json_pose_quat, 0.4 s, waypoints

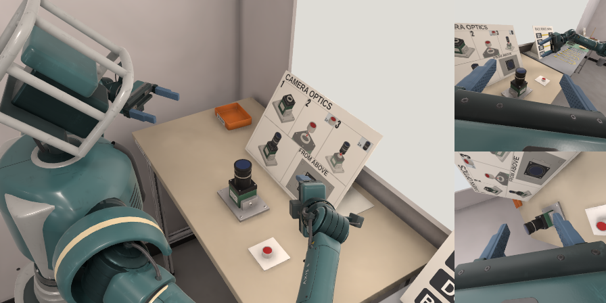R 495 -142 187, 37 81 -46, -20 -42 -89, 75. L 316 249 280, 59 -80 -7, -81 -59 -4, 110. Base. Camera 17 -680 854, 37 70 -60, 88 -48 -2
{"right": {"position": [0.495, -0.142, 0.187], "rotation": [0.507, -0.835, 0.186, -0.107], "gripper": 0.075}, "left": {"position": [0.316, 0.249, 0.280], "rotation": [0.297, 0.646, -0.343, 0.614], "gripper": 0.110}, "base": [0.000, 0.000, 0.000]}

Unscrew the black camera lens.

{"right": {"position": [0.497, -0.064, 0.183], "rotation": [0.327, -0.862, 0.386, -0.013]}, "left": {"position": [0.316, 0.250, 0.280]}}
